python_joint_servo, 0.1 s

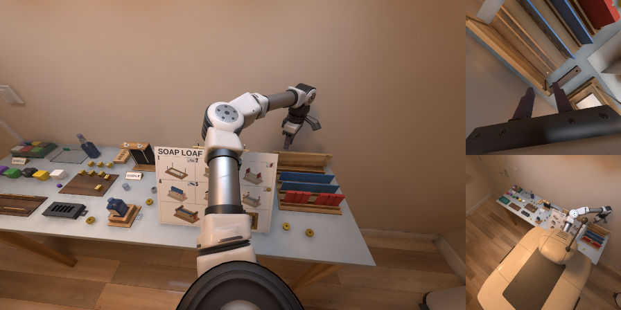R joints -17 107 103 69 69 86 -109, 839 -182 1025, -1 1 -100, -86 51 1, 36. Torso joints 689. Base. Camera 252 8 1486, 73 7 -68, 10 -100 0
arm.servo_j([-0.288, 1.874, 1.799, 1.200, 1.207, 1.492, -1.896])
arm.gripper.move(0.036)
torso.move(0.689)
base.move(0.000, 0.000, 0.000)

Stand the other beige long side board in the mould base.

arm.servo_j([-0.166, 1.848, 1.851, 1.046, 1.195, 1.489, -2.192])
